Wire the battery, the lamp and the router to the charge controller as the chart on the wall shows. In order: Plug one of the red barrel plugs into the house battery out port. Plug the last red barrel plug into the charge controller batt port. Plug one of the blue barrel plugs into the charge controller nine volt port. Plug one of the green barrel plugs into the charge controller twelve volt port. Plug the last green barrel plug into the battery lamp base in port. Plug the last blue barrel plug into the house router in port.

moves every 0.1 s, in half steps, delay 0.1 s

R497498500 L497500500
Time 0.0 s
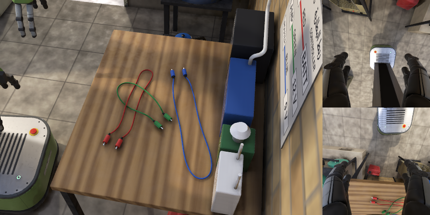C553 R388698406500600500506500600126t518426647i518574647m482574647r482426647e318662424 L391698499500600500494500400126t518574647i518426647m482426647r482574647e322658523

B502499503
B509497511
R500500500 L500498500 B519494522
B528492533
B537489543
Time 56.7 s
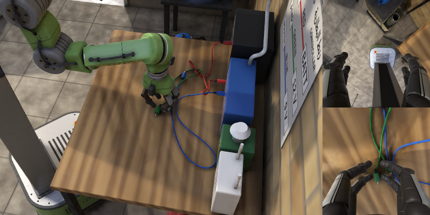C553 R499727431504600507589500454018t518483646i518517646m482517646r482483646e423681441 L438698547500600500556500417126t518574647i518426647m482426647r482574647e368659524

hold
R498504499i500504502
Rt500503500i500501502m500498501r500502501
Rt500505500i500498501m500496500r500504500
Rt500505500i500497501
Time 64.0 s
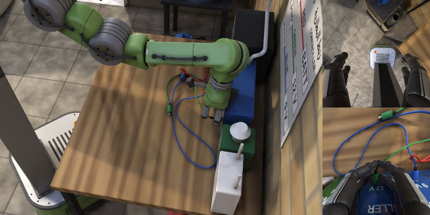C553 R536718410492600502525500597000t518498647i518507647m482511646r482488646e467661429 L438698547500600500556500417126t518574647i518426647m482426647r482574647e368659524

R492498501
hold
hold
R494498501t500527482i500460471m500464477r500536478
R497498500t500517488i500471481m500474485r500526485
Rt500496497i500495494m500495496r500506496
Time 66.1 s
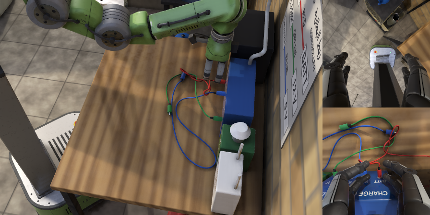C553 R541708446495600501520500598029t518477646i518523646m482523647r482477646e468660443 L438698547500600500556500417126t518574647i518426647m482426647r482574647e368658524

R503504502
hold
hold
hold
R496504499500500497500t500499500m500499500
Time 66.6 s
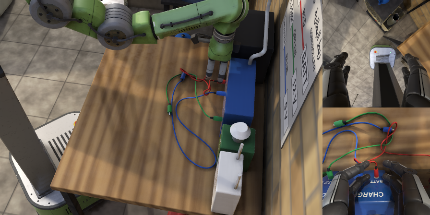C553 R542710447495600501519500598029t518477646i518523646m482523647r482477646e469660443 L438698547500600500556500417126t518574647i518426647m482426647r482574647e368658524

R497510498t500506498i500490497m500489497r500511497
R496516499499500494500t500501500i500499500m500498500r500502500
R497518500t500505499i500492498m500492498r500508498
R496522502499500494500t500514495i500481492m500480492r500519492
R497520500499498494500t500500501i500499500m500498500r500502500
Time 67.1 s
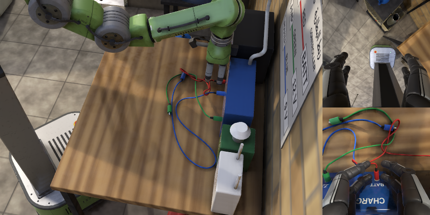C553 R542714447498600501519500598020t518481645i518517645m482516645r482483645e467662443 L438698547500600500556500417126t518574647i518426647m482426647r482574647e368658524

R497516500i500507503m500507503r500493503
R498510499500500497500m500513505
R498506499m500508502
R497504500
hold
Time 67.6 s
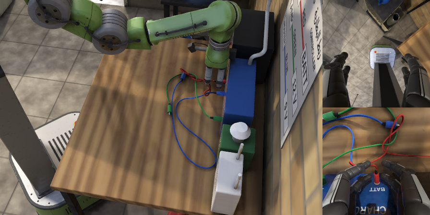C553 R542718447500600500519500598023t518480646i518520646m482519647r482481647e465664443 L438698547500600500556500417126t518574647i518426647m482426647r482574647e368658524

hold
Rt500502500i500497500m500497500r500503500
Rt500505500i500495500m500495500r500505500
Rr500505500
Rt500505500i500495500m500495500r500505500
R497500500t500505500i500495500m500495500r500505500
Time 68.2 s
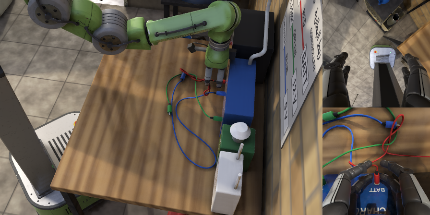C553 R542718447500600500519500598016t518484647i518516647m482516646r482484647e465664443 L438698547500600500556500417126t518574647i518426647m482426647r482574647e368658524

Rt500505500i500495500m500495500r500505500
Rt500506500i500495500m500501500r500505500
Rt500507500i500495500m500501500r500501500
Rt500507499i500495500
Rt500507499i500495500m500499499
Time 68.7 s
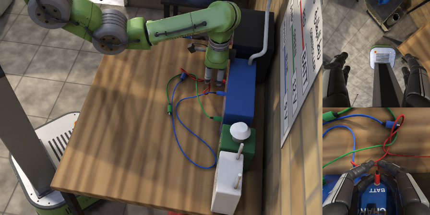C553 R542718447500600500519500598004t519490648i518509647m482516647r482488647e465665443 L438698547500600500556500417126t518574647i518426647m482426647r482574647e368658524

Rt500508498i500494499
Rt500507499i500493499
R498496499t500507499i500493499
Rt500506497i500491496m500492497r500509497
R497498500t500517490i500476486m500476489r500524488
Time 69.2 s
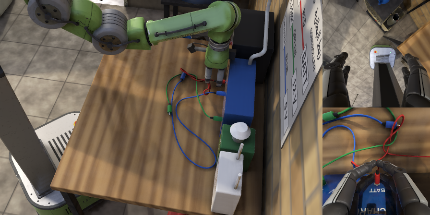C553 R542718447500600500519500598000t519495648i518506648m482516647r482488647e465665443 L438698547500600500556500417126t518574647i518426647m482426647r482574647e368658524

Rt500526483i500464474m500463480r500536478
Rt500529481i500461470m500461476r500538474
R500498500
Rt499526484i500464474m500466480r500534478
Rt499522487i500469480m500471485r500529483
Rt500518491i500474485m500477489r500524488
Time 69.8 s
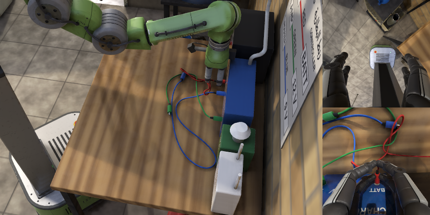C553 R542718447500600500519500598000t519496647i518505647m482513646r482491646e465664443 L438698547500600500556500417126t518574647i518426647m482426647r482574647e368658524

Rt500514494i500480490m500483493r500518492
Rt500509496i500486494m500489496r500511496
Rt500508496i500489495m500492497r500509496
R504500498m500491497
R508500499t500509496i500487494m500490496r500511495
R512498497t500510496i500486493m500488496r500512495
R512498497t499511495i500484492m500487495r500514494
R510498497t499508496i500488494m500491497r500509496
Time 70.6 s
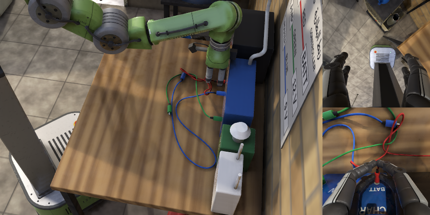C553 R543718447500600500519500598000t519495647i518506648m482513646r482490647e466664443 L438698547500600500556500417126t518574647i518426647m482426647r482574647e368659524

Ri500489495
hold
hold
Rr500509497
R504500498
R503500500500500497500
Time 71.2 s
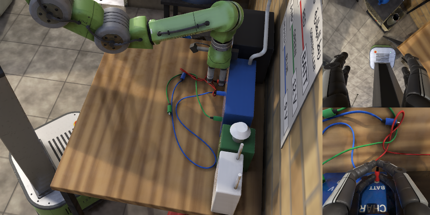C553 R544718447500600500519500598000t519495647i518506648m482513646r482491646e467663443 L438698547500600500556500417126t518574647i518426647m482426647r482574647e368659524

R503500500499500494500
R503502500499500494500
R504502501499500494500
hold
hold
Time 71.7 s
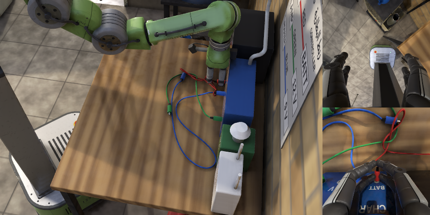C553 R544718447504600500519500598000t519495647i518506648m482513646r482491647e465665443 L438698547500600500556500417126t518574647i518426647m482426647r482574647e368659524

hold
R501500498m500492497
R498498499t500502498i500495497m500496498r500504498
R498498499t500493499i500506498m500502499r500496499
R498498499t500487499i500512499m500505500r500491500
Rt500488500i500512500m500506501r500491501
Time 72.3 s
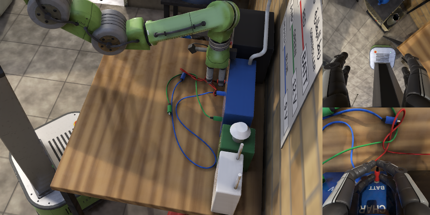C553 R544718447504600499519500598000t518491646i518508646m482514646r482489646e465665443 L438698547500600500556500417126t518574647i518426647m482426647r482574647e368659524

R494498501500500503500r500492501
R493500502501500506500m500502500r500497500
R493502502501500506500
R493504502501500506500
R493504502501500506500
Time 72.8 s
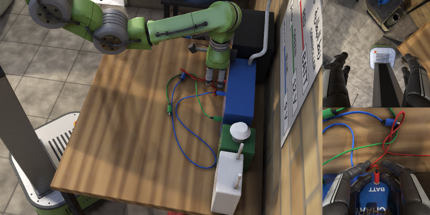C553 R543718447501600500519500598021t518481647i518518647m482519646r482481646e466664443 L438698547500600500556500417126t518574647i518426647m482426647r482574647e368658524

hold
R497500500
hold
Rt500505500i500494500m500496500r500504500
hold
R497500500t500505500r500504500
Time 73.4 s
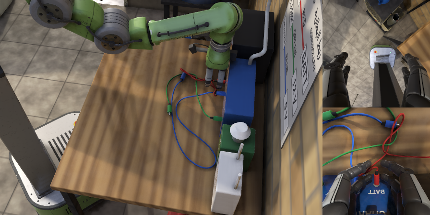C553 R542719447498600500519500598017t518483647i518516647m482517646r482483646e466664443 L438698547500600500556500417126t518574647i518426647m482426647r482574647e368658524

Rt500505500i500494500m500496500r500505500
Rt500505500i500494500m500496500
Rt500505500i500494500m500496500r500505500
Rt500505500i500494500m500501500r500499500
Rt500505500r500500499
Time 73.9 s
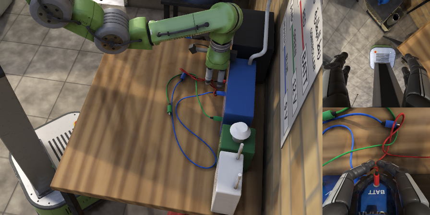C553 R542719447499600500519500598001t518491647i518508647m482514647r482487647e466664443 L438698547500600500556500417126t518574647i518426647m482426647r482574647e368658524

R497498500t500503499i500495498m500494498r500506498
Rt500510494i500483490m500481492r500519492
Rt500519488i500471480m500469483r500531483
Rt500525483i500464473m500462476r500538475
Rt500524484
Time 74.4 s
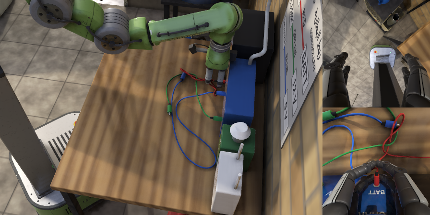C553 R542719447498600500519500598000t518494646i518504645m482512646r482489646e466664443 L438698547500600500556500417126t518574647i518426647m482426647r482574647e368658524

Ri500466475r500537476
Rt500523485
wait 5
R497494500
hold
hold
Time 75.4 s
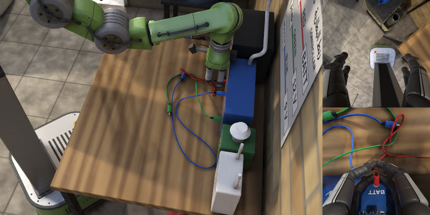C553 R542719447498600500519500598000t518495645i518504645m482511645r482489646e466664443 L438698547500600500556500417126t518574647i518426647m482426647r482574647e368658524

hold
Rt500520487i500469478m500467480r500534479
Rt500508494i500485490m500481490r500519490
Rt500494500i500505499m500499499r500501499
R499496502t500489502i500513502m500505501r500494501
Rm500505501r500494501
Rm500505501r500495501
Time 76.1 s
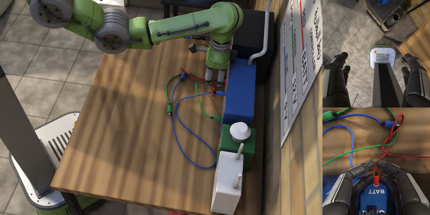C553 R542719447498600500519500598007t518487646i518510645m482514646r482486646e466664443 L438698547500600500556500417126t518574647i518426647m482426647r482574647e368658524

Rm500502500
Rr500499500
Ri500501500r500501500
R496496499
R498494499
R498494499500500503500
R498494499
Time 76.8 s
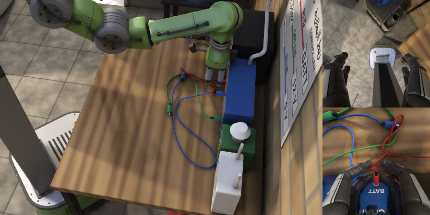C553 R542718447499600500519500598018t518483647i518517647m482517646r482483647e466664443 L438698547500600500556500417126t518574647i518426647m482426647r482574647e368658524

hold
hold
hold
Rt500506500i500494500m500496501r500506500
hold
Rt500506500i500494500m500495500r500506500
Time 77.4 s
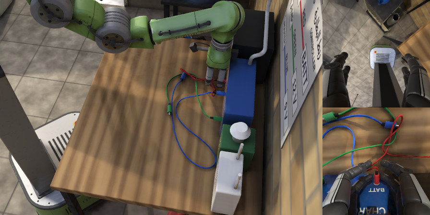C553 R542718447497600500519500598016t518484647i518516647m482516646r482484647e467663443 L438698547500600500556500417126t518574647i518426647m482426647r482574647e368658524

Rt500506500i500494500r500501500
R499500502t500506500i500494500m500499499r500501499
Rt500506500i500494499
R497498500t500504498i500493497m500491497r500510497
Rt500512493i500482490m500478491r500522490
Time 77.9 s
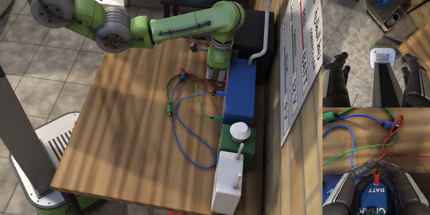C553 R543718447497600500519500598000t519493647i518507647m482515647r482487647e467663443 L438698547500600500556500417126t518574647i518426647m482426647r482574647e368658524

Rt500521487i500470481m500466482r500535481
R497496500t500526483i500464474m500459474r500541473
hold
Rt500525484
hold
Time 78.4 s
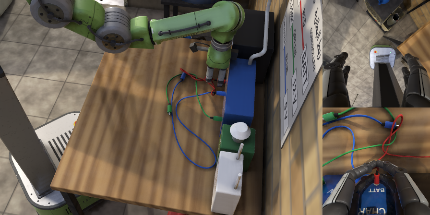C553 R542718447497600500519500598000t519495645i518505645m482513647r482490647e467663443 L438698547500600500556500417126t518574647i518426647m482426647r482574647e368658524

hold
R501496498
R504496498
R507496498500500500500
R510496497
R511496496
R514496495
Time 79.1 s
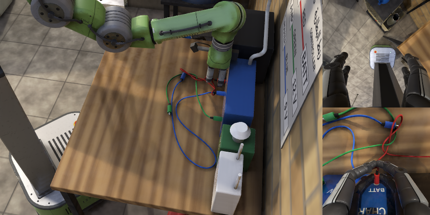C553 R543718447496600501519500598000t519495645i518505645m482513647r482490647e469662443 L438698547500600500556500417126t518574647i518426647m482426647r482574647e368658524

hold
hold
hold
hold
R501496498
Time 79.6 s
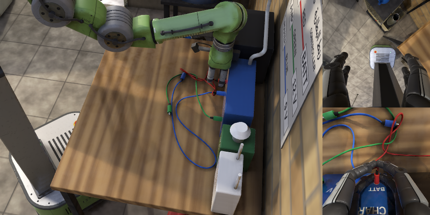C553 R543718447496600501519500598000t519495645i518505645m482513647r482490647e469662443 L438698547500600500556500417126t518574647i518426647m482426647r482574647e368659524

R497496500
R494496501
R494496501
hold
hold
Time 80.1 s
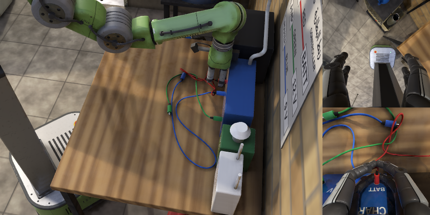C553 R543718447497600501519500598000t519495645i518505645m482513647r482490647e468663443 L438698547500600500556500417126t518574647i518426647m482426647r482574647e368658524

hold
hold
R497498500t500521487i500469479m500464478r500536477
Rt500506495i500487491m500480490r500518490
R500496500t500488500i500509499m500502498r500496498
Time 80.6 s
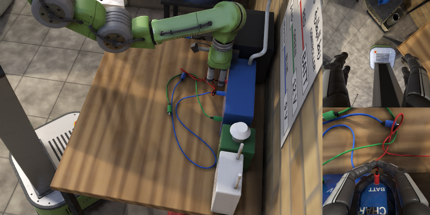C553 R543718447497600501519500598000t519495646i518505645m482513647r482490647e468663443 L438698547500600500556500417126t518574647i518426647m482426647r482574647e368658524

Rt500482501i500518501m500510500r500488500
Rm500512500r500487500
R497492500r500488501
R490478500m500504500r500496500
R481464498500504500500
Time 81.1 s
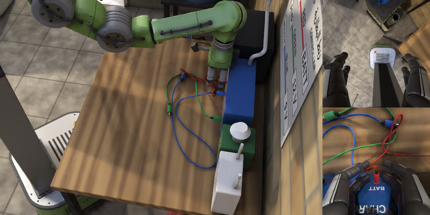C553 R543717447497600501519500598028t519477646i518521646m482524646r482476646e468662443 L438698547500600500556500417126t518574647i518426647m482426647r482574647e368658524

R462460497500524500500m500499500
R446462492500548500500r500501500
R431472485502566501500
R423482479502576501500
R420494477500580503500
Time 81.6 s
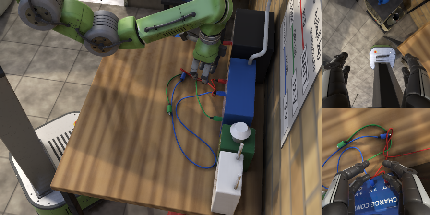C553 R531709444498600502552499585030t519477647i518522646m482523646r482477646e460665442 L438698547500600500556500417126t518574647i518426647m482426647r482574647e368658524

R419500474500582503500
R422504471500582503500
R426508469502580504500
R436516469503572502500
R450522470502562501500
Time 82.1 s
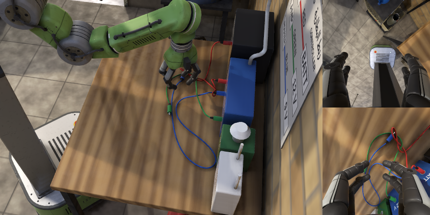C553 R512709437499600505595499531030t519477647i518522646m482523646r482477646e441671440 L438698547500600500556500417126t518574647i518426647m482426647r482574647e368658524

R467528475499548502500
R482530481499536502500
R494524488500520500500
R499516492
R498508496
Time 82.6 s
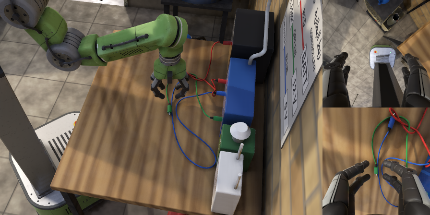C553 R507716432501600505600499498030t519477647i518522646m482523646r482477646e433677440 L438698547500600500556500417126t518574647i518426647m482426647r482574647e368659524

Re494472501
R497498500500500500500
hold
R497500500t500503500i500498500m500498500r500502500
R496508499502498501500t500505500i500496500m500496500r500504500
R494520498m500496500
R494530498503496500500t500503500i500497500m500496500r500504500
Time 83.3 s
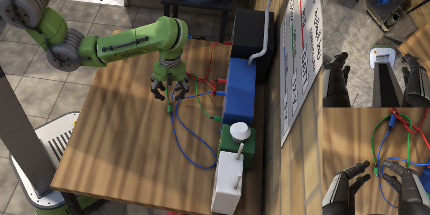C553 R506717432500600506600500498026t519479647i518521646m482522646r482478646e433677440 L438698547500600500556500417126t518574647i518426647m482426647r482574647e368659524

R493534500504496501500t500505498i500492498m500492498r500508498
R493534500504496501500t500501500i500499500m500499500r500501500
R494530498t500505498i500494498m500494498r500506498
R496522499501498498500t500498501i500502501m500502501r500498501
R497512500i500502501
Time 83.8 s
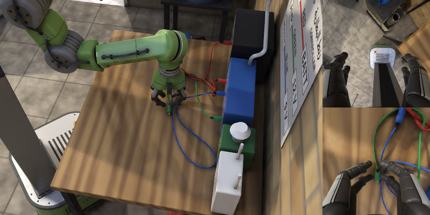C553 R505726432499600508600501501015t519484646i518515645m482516646r482484645e431679440 L438698547500600500556500417126t518574647i518426647m482426647r482574647e368659524

hold
R498500499
hold
Rt500504500i500496500m500496500r500504500
R497500500
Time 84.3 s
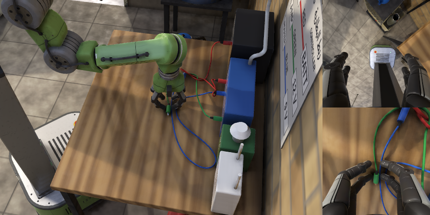C553 R505728432500600509600500502018t519482646i518517646m482517646r482483646e431679440 L438698547500600500556500417126t518574647i518426647m482426647r482574647e368659524

Rt500504500i500496500m500496500r500504500
Rt500505499i500493498m500493498r500507498
Rt500512495i500482492m500482492r500518492
Rt500518491i500474486m500473486r500527486
Rt500497502i500505503m500500501r500500501
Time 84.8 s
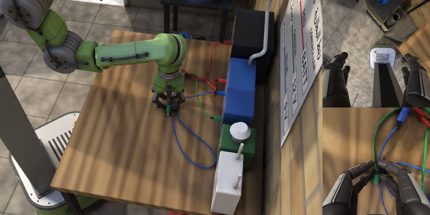C553 R505728432500600509600500502001t519491645i518508644m482512646r482487646e431679440 L438698547500600500556500417126t518574647i518426647m482426647r482574647e368659524

Ri500508504
R497496500m500501501
R496490499500502500500
R490486500500506500500t500499500
R486486499500510500500m500499500
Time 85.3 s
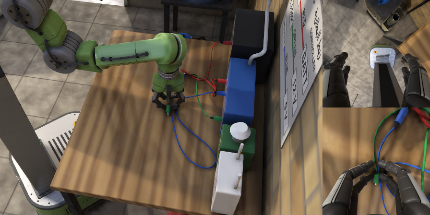C553 R505727432500600509600500501007t519488647i518511646m482514647r482486647e431679440 L438698547500600500556500417126t518574647i518426647m482426647r482574647e368659524

R481494498500514500500
R480502500500516500500
R480510500500514500500t500495500i500505500m500503499r500497499
R487512500500508500500m500504499r500496499
R493512500
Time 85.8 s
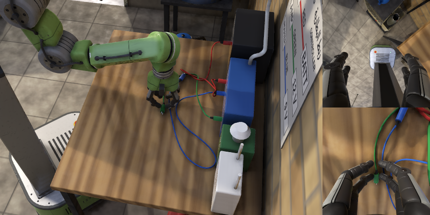C553 R501727432501600509600500490010t519487647i518513647m482514647r482486647e426680440 L438698547500600500556500417126t518574647i518426647m482426647r482574647e368658524

R496510499t500499500m500502500r500498500
R497506500
R497504500
hold
Rt500503500i500497500m500499501r500502501
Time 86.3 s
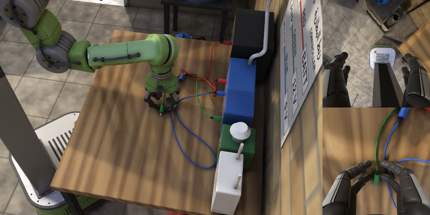C553 R500728432501600508599500489018t519483647i518517647m482517646r482483646e426680441 L438698547500600500556500417126t518574647i518426647m482426647r482574647e368658524

Rt500505500i500495500m500496501r500504501
R497506500t500505500
Rt500505500i500495500m500495500r500505500
Rt500505500i500495500m500494500r500506500
Rt500505500i500495500m500494500r500506500
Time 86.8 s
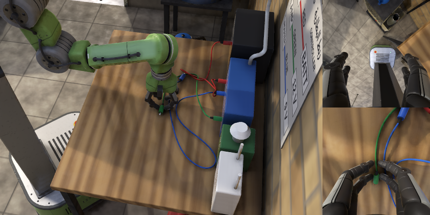C553 R500728432501600508599500489006t519489647i518511647m482514647r482485647e426680440 L438698547500600500556500417126t518574647i518426647m482426647r482574647e368659524

Rt500505500i500495500m500499500r500501500
Rt500503500i500497500m500497499r500503499
Rt500505497i500492496m500489495r500511495
Rt500512493i500482490m500478490r500522490
Rt500519488i500472482m500469483r500532483
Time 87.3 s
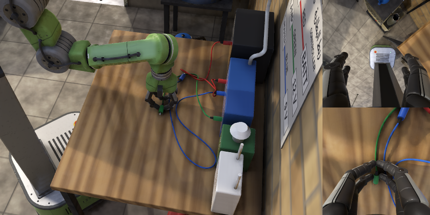C553 R500728432501600508599500489000t519494646i518506646m482513646r482487646e426680441 L438698547500600500556500417126t518574647i518426647m482426647r482574647e368659524

R496504499t500520488i500472482m500467482r500533482
R496498499i500472482m500468482
R497490500
R498478499
R498468499
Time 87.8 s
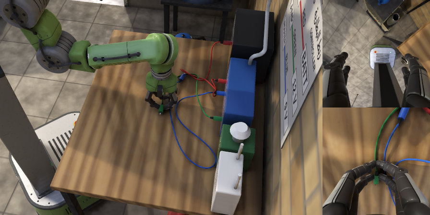C553 R500727432501600508599500489000t519496645i518505645m482512646r482488646e425680441 L438698547500600500556500417126t518574647i518426647m482426647r482574647e368659524

R497462500
R499466502
R500474500
R498484499
R497492500
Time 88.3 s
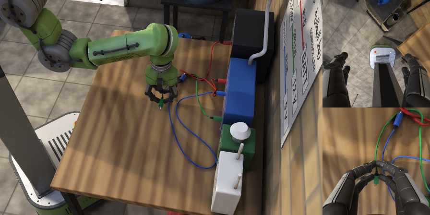C553 R500719432501600509599500489000t519496645i518505645m482512646r482488646e427679440 L438698547500600500556500417126t518574647i518426647m482426647r482574647e368658524

hold
R497498500
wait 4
R498500499
hold
hold
hold
R502494491500490500500t500522486i500468478m500463477r500536477
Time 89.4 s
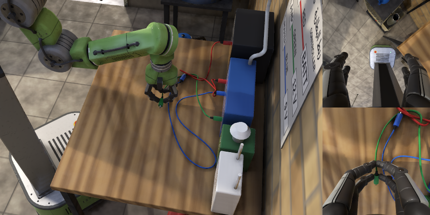C553 R500719432500600509599500489000t519496645i518505645m482512646r482488646e427678440 L438698547500600500556500417126t518574647i518426647m482426647r482574647e368658524

R506486479500476500500t500523485i500467476m500462476r500538476
R511480463498462499500i500466476
R513480450498450499500
R518482436496440499500
R523486427496432499500
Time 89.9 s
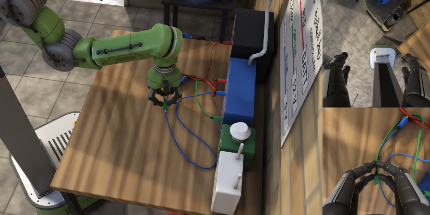C553 R502716425499600508599500514000t519496645i518505645m482511646r482488646e432676439 L438698547500600500556500417126t518574647i518426647m482426647r482574647e368659524

R524490423497430498500
R524494423497430498500
R526498422497430498500e538474473 Le500502500
R529500422495428496500
R536502427496430495500
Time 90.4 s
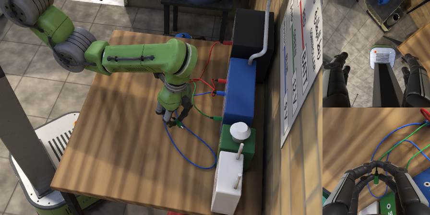C553 R509714405496600504573500568000t519496645i518505645m482511646r482488646e443670432 L438698547500600500556500417126t518574647i518426647m482426647r482574647e368659524

R541508433498432496500
R544508445498438496500
R541510459498448496500
R534508475498462496500
R527506488498474496500
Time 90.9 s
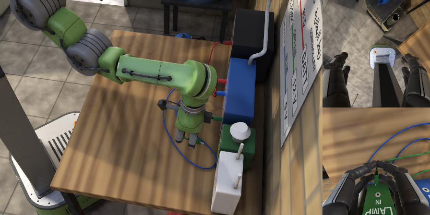C553 R520717389497600502525499597000t519496645i518505645m482511646r482488646e454665424 L438698547500600500556500417126t518574647i518426647m482426647r482574647e369659524

R518504496498486496500
R511502498
hold
hold
R497498500500500500500
